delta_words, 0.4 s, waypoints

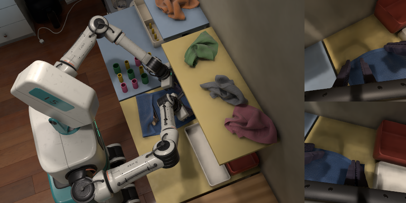R 67 1492 723, 45 86 22, 44 0 -90, 3. L 29 1481 851, 50 87 -1, -3 0 -100, 32. Base. Camera 1515, -8 88 47, 100 9 0

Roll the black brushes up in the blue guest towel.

R left 1 tipaway 0 close 3 L right 4 down 15 away 1 tipaway 0 B500500500
